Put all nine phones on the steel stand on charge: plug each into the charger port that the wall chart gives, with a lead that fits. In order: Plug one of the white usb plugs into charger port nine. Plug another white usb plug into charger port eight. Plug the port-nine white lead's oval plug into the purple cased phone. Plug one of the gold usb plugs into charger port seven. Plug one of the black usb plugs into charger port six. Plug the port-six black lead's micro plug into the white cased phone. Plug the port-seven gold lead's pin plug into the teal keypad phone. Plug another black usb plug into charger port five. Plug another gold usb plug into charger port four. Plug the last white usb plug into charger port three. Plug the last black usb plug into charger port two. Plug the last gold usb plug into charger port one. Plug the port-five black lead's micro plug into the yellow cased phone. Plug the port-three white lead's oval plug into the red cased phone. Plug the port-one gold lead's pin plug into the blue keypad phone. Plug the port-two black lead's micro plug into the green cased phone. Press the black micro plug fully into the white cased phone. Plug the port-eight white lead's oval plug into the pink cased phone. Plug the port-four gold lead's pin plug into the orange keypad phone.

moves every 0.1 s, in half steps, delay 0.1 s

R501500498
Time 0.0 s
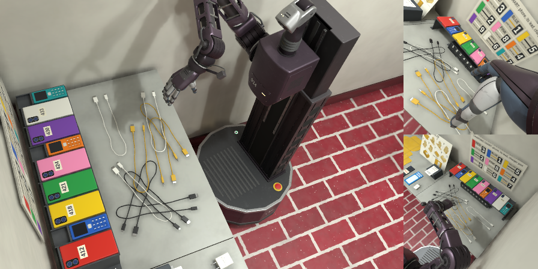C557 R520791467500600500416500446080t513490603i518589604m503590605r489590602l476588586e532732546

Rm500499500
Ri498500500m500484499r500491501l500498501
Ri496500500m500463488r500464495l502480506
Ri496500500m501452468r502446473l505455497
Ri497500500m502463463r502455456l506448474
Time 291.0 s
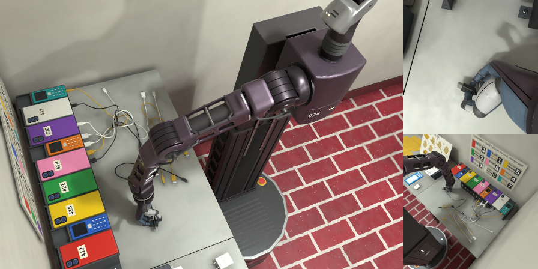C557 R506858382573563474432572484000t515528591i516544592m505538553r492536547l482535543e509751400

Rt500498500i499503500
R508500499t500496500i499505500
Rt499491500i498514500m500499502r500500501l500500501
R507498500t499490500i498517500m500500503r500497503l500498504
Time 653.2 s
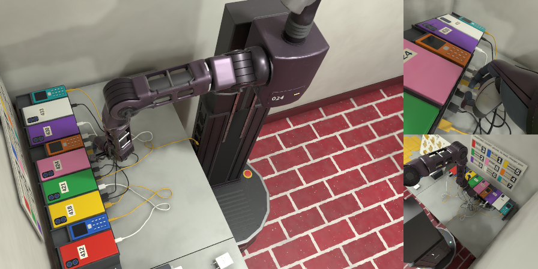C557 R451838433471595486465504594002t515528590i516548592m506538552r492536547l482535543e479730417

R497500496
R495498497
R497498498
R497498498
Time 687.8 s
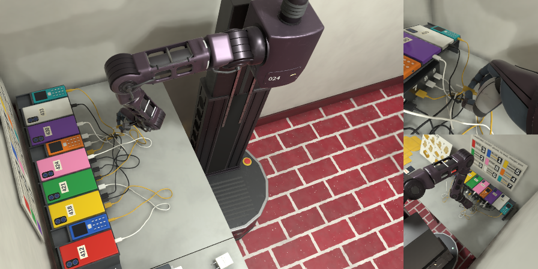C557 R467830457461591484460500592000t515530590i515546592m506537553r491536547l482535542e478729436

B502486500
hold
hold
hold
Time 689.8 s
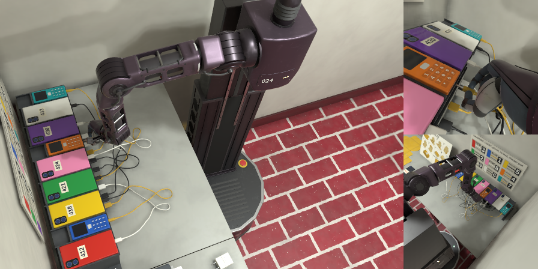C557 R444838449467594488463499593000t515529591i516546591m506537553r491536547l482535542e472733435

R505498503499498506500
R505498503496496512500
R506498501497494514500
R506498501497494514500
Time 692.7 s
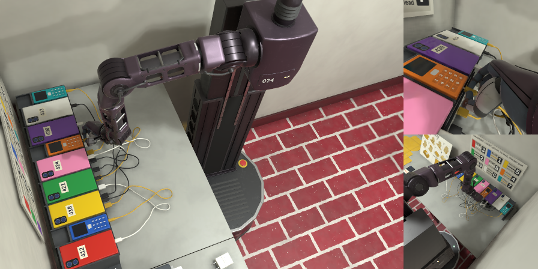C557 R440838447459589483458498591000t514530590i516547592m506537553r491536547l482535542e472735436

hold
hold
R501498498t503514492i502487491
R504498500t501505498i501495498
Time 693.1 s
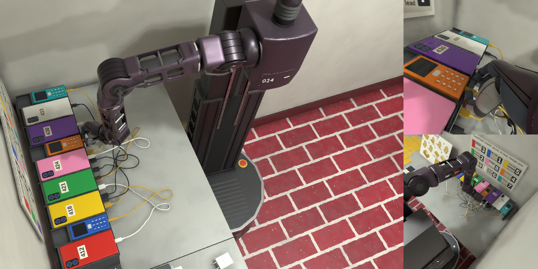C557 R439838447459589483458498591000t514530590i516546592m506537553r491536547l482535542e472735436

Rt500499500i500501500
Rt500496500i500503500
Rt499494500i499505500
R504498500t500490500i499511499m500499504r500499503l500499503
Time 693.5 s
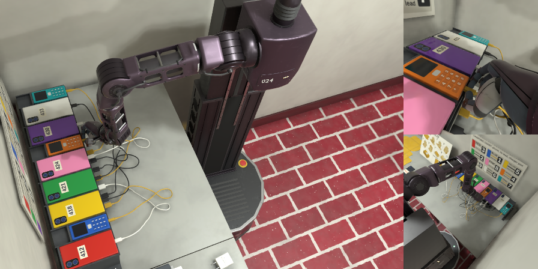C557 R440838447459589483458498591001t514529590i516548592m506537553r491536547l482535542e472735436

R510496503t500494500i498508499m500500505
R515492506t500498500m500500505r500498506l500498505
R524486511501502498500i499501500m500500505l500499502
R534482514t500501500m500500505r500500503
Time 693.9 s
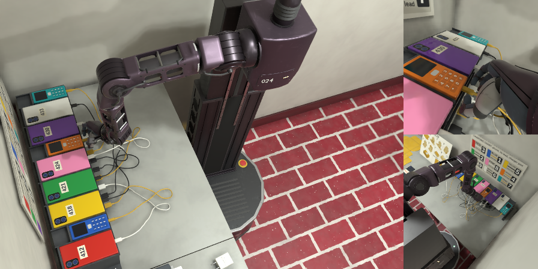C557 R441837447459589483458498591013t514521590i515557591m506537557r491534550l481534546e472734436

R550476520499502497500r500500503l501500501
R561472526499502497500r500500502
R556474526499502497500
R542478518499502497500r500500501l500500501
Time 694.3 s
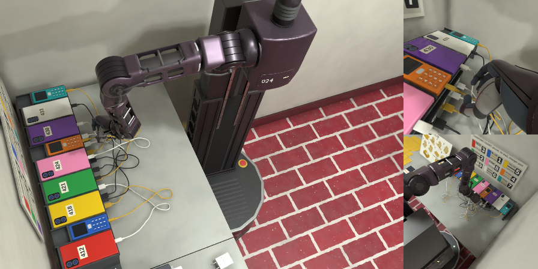C557 R450833451460590483459499591012t514522590i514557591m506537562r491534554l482533548e472729434

R523488508l500500501
R508496502l500500501
Rl500500502
hold
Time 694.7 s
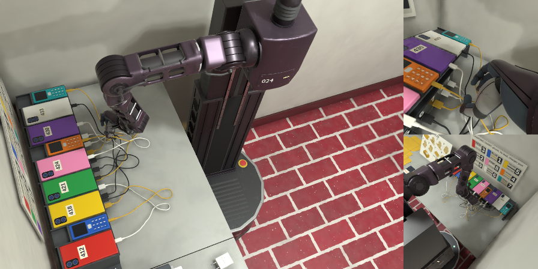C557 R455830454461590483460500592012t514522590i514557591m506537562r491534555l482533549e472727433

hold
R511492501497494496500t499490501i499510500
R521484502492486493500t498489500
R534478496488480493500t498490501i499509500
R545476488485476490500t500496500
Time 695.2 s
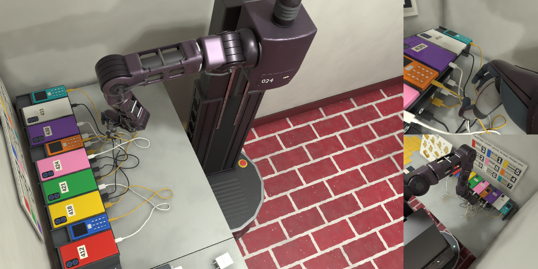C557 R457829454464591479456503590022t513515591i514564591m506537562r491534555l482533550e472726432

R556478476483474489500
R563482464483474489500
R568488450483476489500
R571492445485478490500
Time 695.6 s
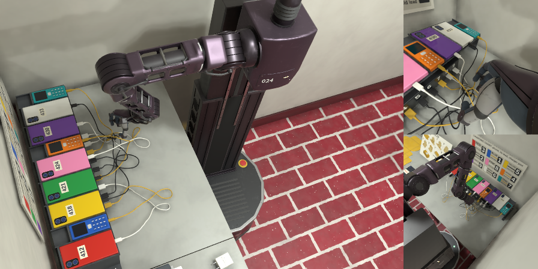C557 R468824449476590464442516579028t513511591i513568591m506537562r491534555l482533550e473723430

R564496446489484494500
R555500453495490497500
R542500461
R531500472
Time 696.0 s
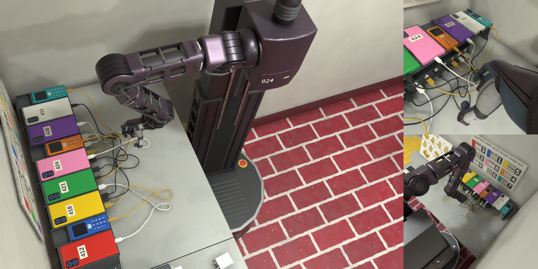C557 R481823438485588455434525571028t513511591i513568591m506537562r491534555l482533550e473725431

R517500486
R507500495498500499500
hold
hold
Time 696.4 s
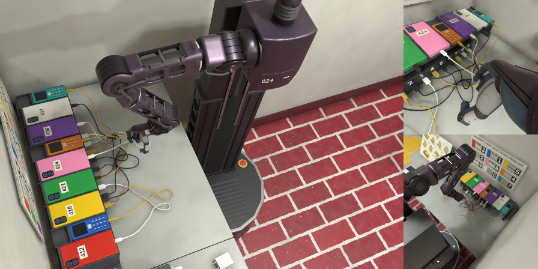C557 R485823434485588454433526570028t513511591i513568591m506537562r491534555l482533550e473726431

hold
hold
hold
hold
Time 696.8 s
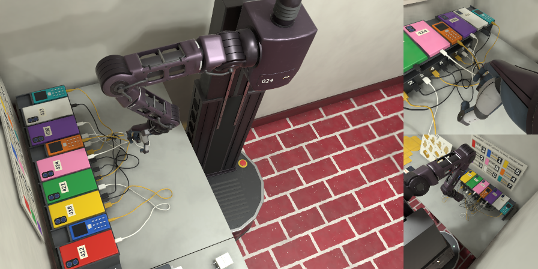C557 R485823434486588454433526570028t513511591i513568591m506537562r491534555l482533550e473726431

hold
hold
hold
hold
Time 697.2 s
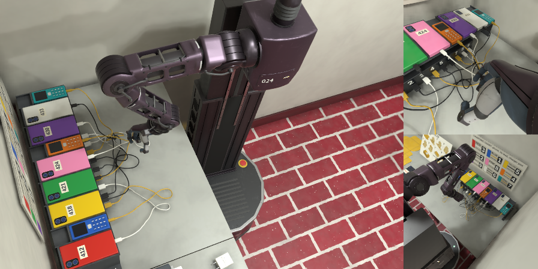C557 R485823434486588454433526570028t513511591i513568591m506537562r491534555l482533550e473726431

done
